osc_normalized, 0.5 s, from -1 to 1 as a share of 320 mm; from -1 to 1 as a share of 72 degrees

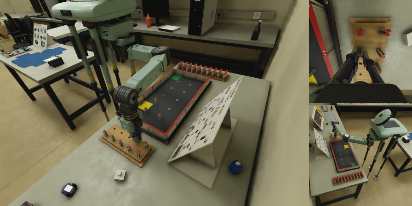R 647 -445 817, 0 0 -100, -1 -100 0, 11. Base. Camera 1001 -729 1382, -48 60 -64, 82 57 -7

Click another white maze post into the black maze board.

[0.001, 0.015, 0.099, 0.000, 0.000, 0.000, 1.00, 0.000, 0.000, 0.000]
